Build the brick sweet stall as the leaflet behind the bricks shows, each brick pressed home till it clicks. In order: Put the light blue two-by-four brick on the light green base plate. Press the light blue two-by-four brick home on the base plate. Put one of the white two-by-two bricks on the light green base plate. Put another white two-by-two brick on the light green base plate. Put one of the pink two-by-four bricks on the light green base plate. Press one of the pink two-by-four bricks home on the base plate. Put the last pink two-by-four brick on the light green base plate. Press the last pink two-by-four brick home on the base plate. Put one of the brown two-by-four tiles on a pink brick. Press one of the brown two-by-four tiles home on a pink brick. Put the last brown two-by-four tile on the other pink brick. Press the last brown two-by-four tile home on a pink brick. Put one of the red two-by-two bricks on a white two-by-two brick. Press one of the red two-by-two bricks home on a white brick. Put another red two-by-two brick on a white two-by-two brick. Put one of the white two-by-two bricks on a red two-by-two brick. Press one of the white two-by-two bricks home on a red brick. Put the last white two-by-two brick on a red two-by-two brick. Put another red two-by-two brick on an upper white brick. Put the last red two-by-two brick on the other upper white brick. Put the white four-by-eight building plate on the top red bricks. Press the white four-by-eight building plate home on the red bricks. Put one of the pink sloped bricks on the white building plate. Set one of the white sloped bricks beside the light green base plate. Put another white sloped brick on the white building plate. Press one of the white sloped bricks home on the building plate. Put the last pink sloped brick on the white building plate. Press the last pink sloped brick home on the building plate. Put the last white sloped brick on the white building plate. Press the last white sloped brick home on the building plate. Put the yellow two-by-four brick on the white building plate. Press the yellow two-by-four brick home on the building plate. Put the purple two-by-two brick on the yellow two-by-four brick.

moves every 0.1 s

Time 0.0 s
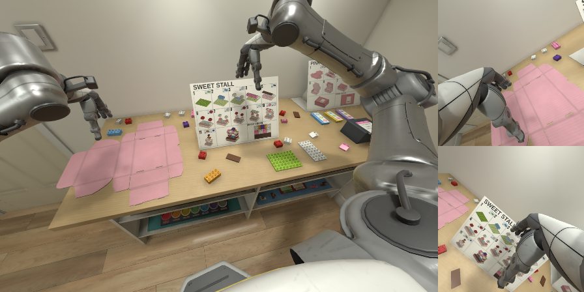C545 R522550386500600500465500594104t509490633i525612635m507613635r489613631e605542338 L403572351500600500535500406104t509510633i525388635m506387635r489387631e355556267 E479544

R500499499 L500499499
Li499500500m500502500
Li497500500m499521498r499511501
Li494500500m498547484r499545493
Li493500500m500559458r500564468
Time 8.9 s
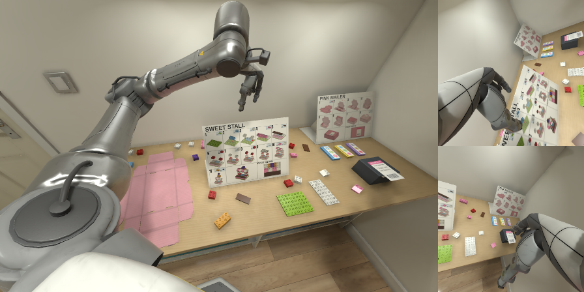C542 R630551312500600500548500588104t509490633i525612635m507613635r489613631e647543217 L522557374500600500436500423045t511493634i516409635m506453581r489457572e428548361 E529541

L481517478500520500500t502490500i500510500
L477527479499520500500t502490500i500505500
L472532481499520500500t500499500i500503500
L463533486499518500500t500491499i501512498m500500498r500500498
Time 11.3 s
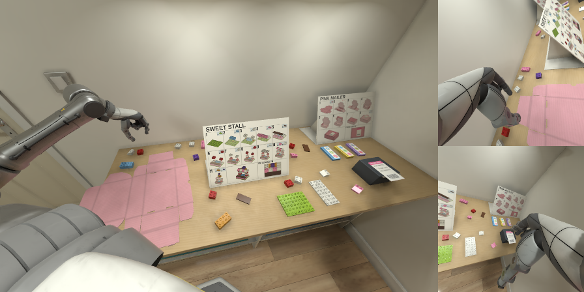C542 R630551313500600500548500588104t509490633i525612635m507613635r489613631e648543218 L406601386501600501443501418030t513481634i517417635m507453580r489457571e355573289 E529541

L459510505499479501500e497505486
L460512504500479501500
L460514504500479501500
L461518504500480501500
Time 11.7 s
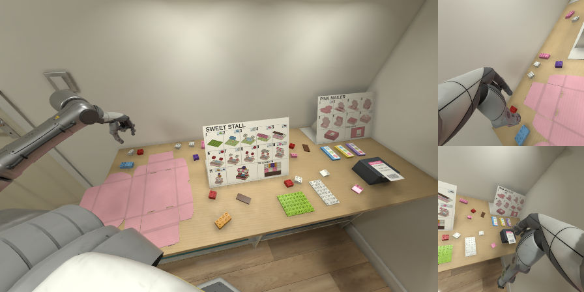C542 R631551313500600500548500588104t509490633i525612635m507613635r489613631e648543218 L389605388500600500469500405030t513481634i517417635m507453580r489457571e354576284 E529541

L461523504500479500500
L463531504500480500500
L463539504499480500500
L469545503500483501500
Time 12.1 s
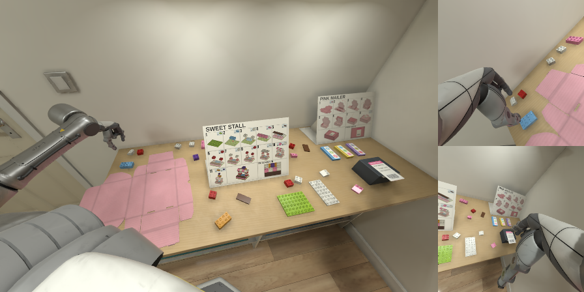C542 R631551313500600500548500588104t509490633i525612635m507613635r489613631e648543218 L374618391501600500496500400030t513481634i517417635m507453580r489457571e355582280 E529541

L476549502500486501500
L484548501500490501500
L491544500500494500500
L497536499500497500500
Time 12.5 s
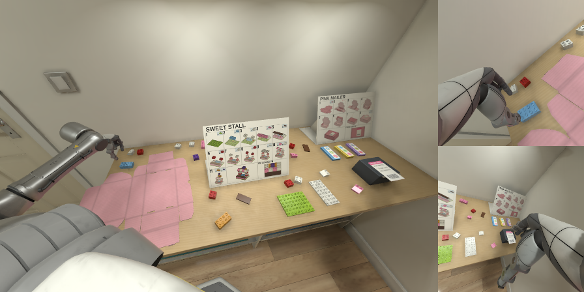C542 R631551313500600500548500588104t509490633i525612635m507613635r489613631e648543218 L367637392500600500507500400030t513481634i517417635m507453580r489457571e359591279 E529541

L500528498
L501516498
L501507498
L501501499
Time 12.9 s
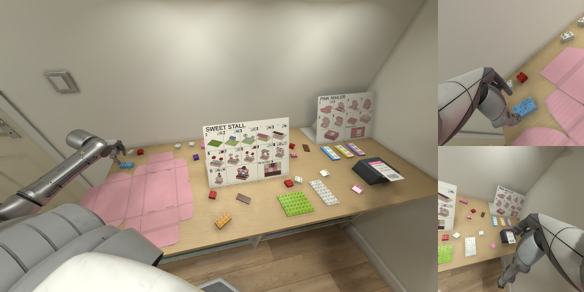C542 R631551313500600500548500588104t509490633i525612635m507613635r489613631e648543218 L367643392500600500508500400030t513481634i517417635m507453580r489457571e361596278 E529541

hold
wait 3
L501497498
hold
hold
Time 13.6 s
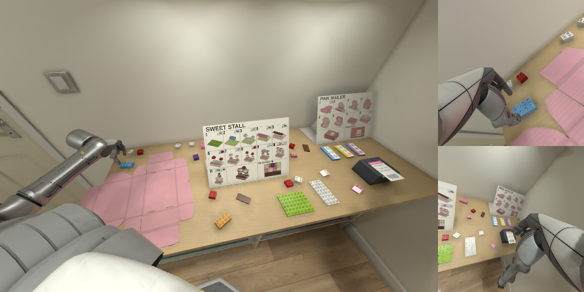C542 R631551313500600500548500588104t509490633i525612635m507613635r489613631e648543218 L367643391500600500508500400030t513481634i517417635m507453580r489457571e361596278 E529541

hold
L502506499
L504513499
L505519499
L504521499501500500500
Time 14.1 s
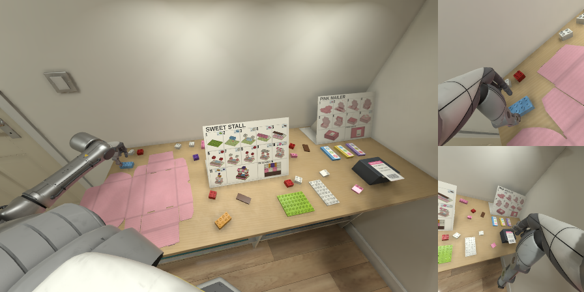C542 R631551313500600500548500588104t509490633i525612635m507613635r489613631e648543218 L368647392500600499508499400030t513481634i517417635m507453580r489457571e362599278 E529541

L502521498
L501517498
L500512499
L500506499
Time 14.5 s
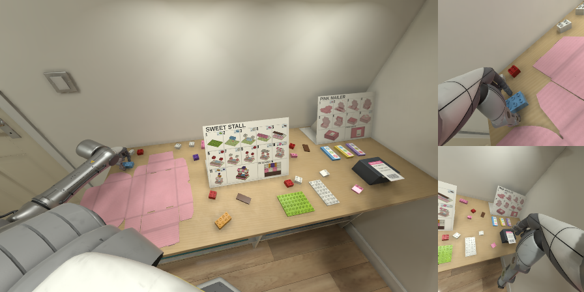C542 R631551313500600500548500588104t509490633i525612635m507613635r489613631e648543218 L369655391500600500508500400030t513481634i517417635m507453580r489457571e364603278 E529541

L500502499
hold
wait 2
L500497499
L500493499t500499500i499502500
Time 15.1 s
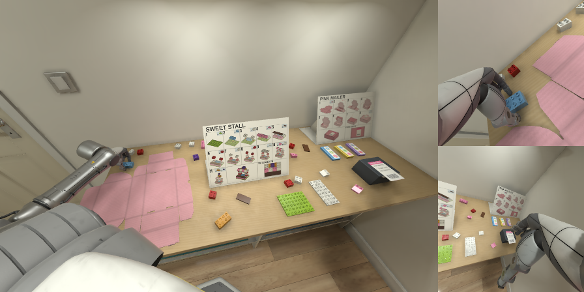C542 R631551313500600500548500588104t509490633i525612635m507613635r489613631e648543218 L369655392500600500508500400030t513481634i517417635m507453580r489457571e364603278 E529541

L500493499t501495500i500505500
Li500505500
Li500505500
L501498499t501496500i500505500
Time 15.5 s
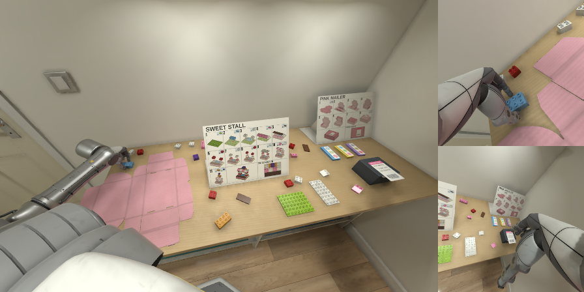C542 R631551313500600500548500588104t509490633i525612635m507613635r489613631e648543218 L369654392500600500508500400023t514477634i516422636m507453580r489457571e364602278 E529541

Li500505500
Lt501496500i500505500
Lt501496500i500505500
Lt501496500i500505500
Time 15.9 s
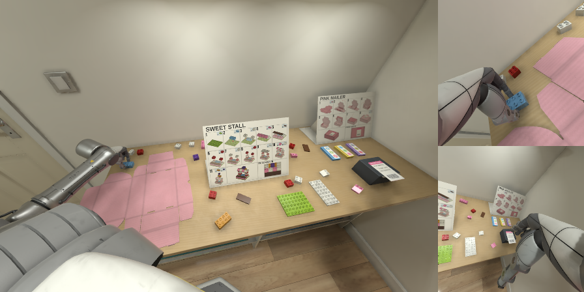C542 R631551313500600500548500588104t509490633i525612635m507613635r489613631e648543218 L369654391500600500508500400016t515473634i517427636m507453580r489457571e364602278 E529541

Lt500499500i500502500
Lt501489498i502512497m500500499r500500498
Lt502478493i503522492m500500496r500500497
Lt503470489i504529488r500500497
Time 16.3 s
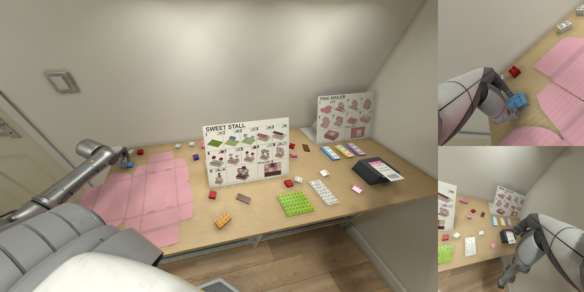C542 R631551313500600500548500588104t509490633i525612635m507613635r489613631e648543218 L369654391500600500508500400014t515471634i517429635m507453578r489456569e364602278 E529541

Lt503471490m500500497r500500497
Lt503470490i505528489m500500497r500500497
Lt503470490m500500497r500500497
Lt503470489m500500497r500499497
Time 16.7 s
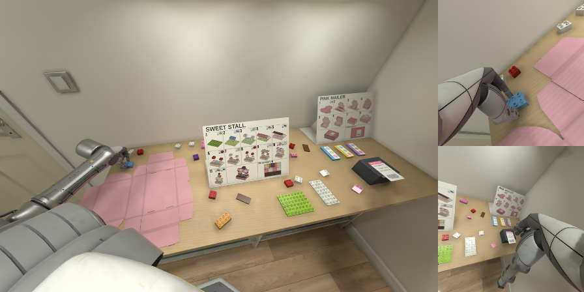C542 R631551313500600500548500588104t509490633i525612635m507613635r489613631e648543218 L369654391500600500508500400014t515471634i516430635m507453574r489456566e364602278 E529541

L500497499t503470489m500500497r500499497
L500489499t503470489m500500497r500499497
L500479499t502471490i505529489m500500497r500499497
L501468499t502471490m500500497
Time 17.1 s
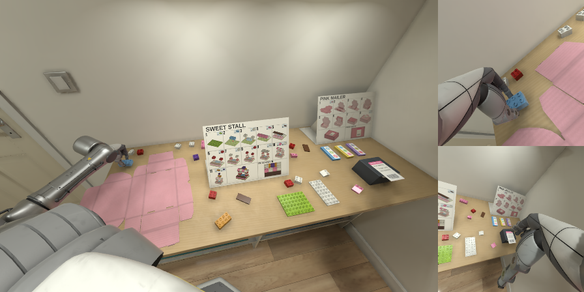C542 R631551313500600500548500588104t509490633i525612635m507613635r489613631e648543218 L369649392500600500508500400013t515471634i516430635m507453570r489455562e363600278 E529541

L503460499t502471490m500499497r500499498
L506450500500501500500t502471490r500499499
L510446500t502471490r500499499
L515444501500502500500t502471490
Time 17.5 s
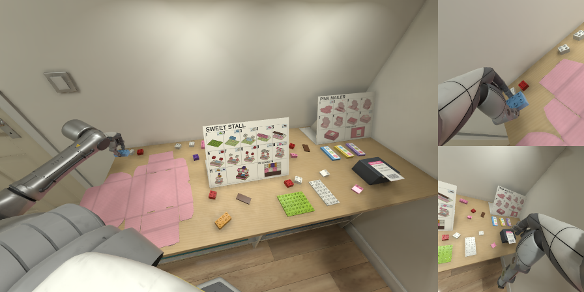C542 R631551313500600500548500588104t509490633i525612635m507613635r489613631e648543218 L372629392500600501507501400014t515471634i517430635m507452568r489454560e359592279 E529541

L521446502500503500500t502471490
L530450503499504500500t502471490e494472518
L537455504499504500500t502471490
L544463505500505500500t502471490
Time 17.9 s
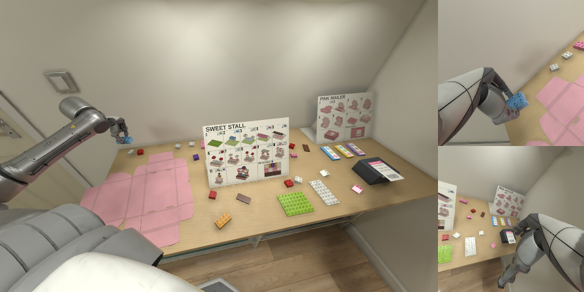C542 R631551313500600500548500588104t509490633i525612635m507613635r489613631e648543218 L385609394499600500502500400014t515471634i517430635m507452568r489454560e356581286 E529541

L549471505500506499500t502471490
L553479503500505499500t502471490
L555484502500504500500t502471490
L556487498500503500500t502471490
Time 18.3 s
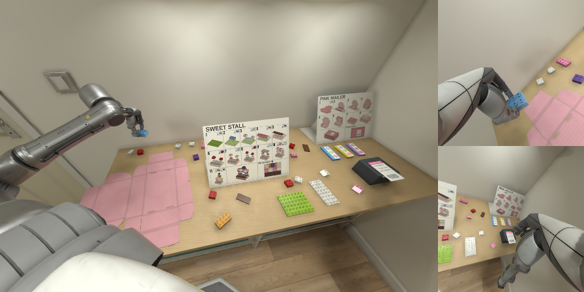C542 R630551313500600500548500588104t509490633i525612635m507613635r489613631e648543218 L407601395499600500495500400014t515471634i517430635m507452568r489454560e358575296 E529541

L556489494500502499500t502471490
L556491490t502471490e509482527
L556492488500500499500t502471490
L556493486500498499500t502471490
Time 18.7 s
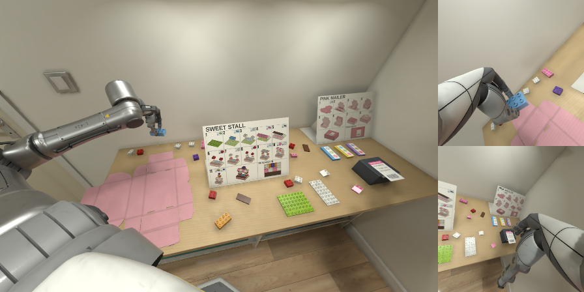C542 R630551313500600500548500587104t509490633i525612635m507613635r489613631e648543218 L430598392499600500495500400014t515471634i517430635m507452568r489454560e362568307 E529541

L556494484500497499500t502471490
L555494482500497499500t502471490
L554495480500496499500t502471490
L554496479500495499500t502471490e533508543
